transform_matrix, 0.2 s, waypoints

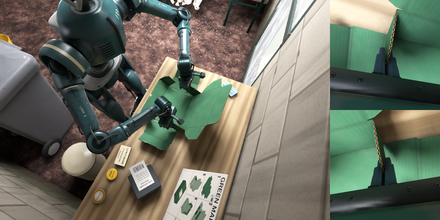R 461 -132 855, 22 2 -98, 2 -100 -2, 3. L 462 113 852, 21 2 -98, 2 -100 -1, 3. Base. Camera 587 -478 1783, -19 40 -90, 91 42 0
right matrix: 0.976 0.019 0.217 0.461 0.015 -1.000 0.020 -0.132 0.217 -0.016 -0.976 0.855; gripper: 0.003
left matrix: 0.977 0.017 0.214 0.462 0.014 -1.000 0.015 0.113 0.215 -0.012 -0.977 0.852; gripper: 0.003
base: 0.000 0.000 0.000

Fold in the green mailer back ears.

right matrix: 0.987 0.018 0.162 0.452 0.016 -1.000 0.018 -0.133 0.162 -0.016 -0.987 0.827; gripper: 0.004
left matrix: 0.988 0.016 0.153 0.453 0.015 -1.000 0.008 0.113 0.153 -0.006 -0.988 0.824
